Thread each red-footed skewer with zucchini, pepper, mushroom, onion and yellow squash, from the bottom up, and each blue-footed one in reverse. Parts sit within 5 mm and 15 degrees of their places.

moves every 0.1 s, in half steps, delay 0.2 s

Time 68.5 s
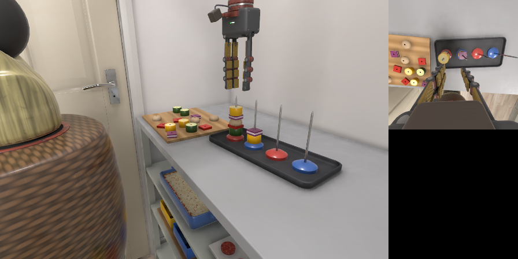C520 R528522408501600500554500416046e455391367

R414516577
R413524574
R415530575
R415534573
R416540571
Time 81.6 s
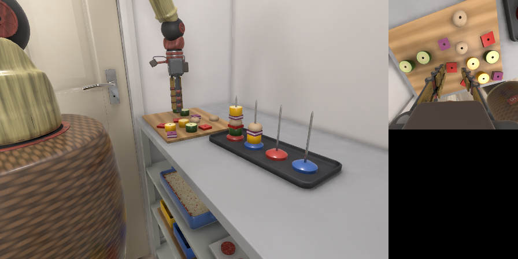C520 R482553465500600499518499402046e447405404

hold
hold
hold
hold
R502498497
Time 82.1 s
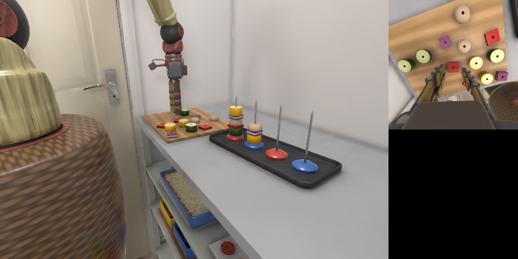C520 R481554465500600500518500402046e448406405

hold
hold
hold
R500512497
R500528497500500500486
R499540494
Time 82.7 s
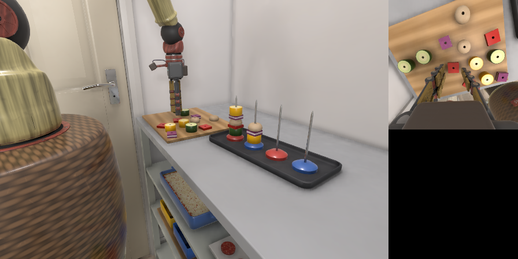C520 R482555465500600500518500402046e448406405

R500536497
R500522497
hold
Re505498509
hold
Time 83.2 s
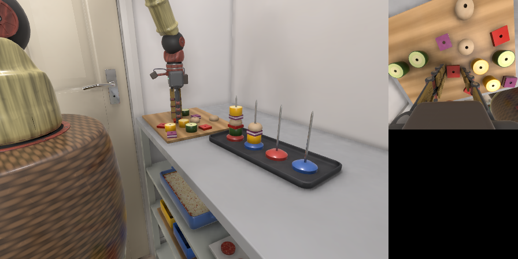C520 R482563465500600500518500402040e450410408

hold
hold
R501496498501500498497
hold
R500496497500500500500
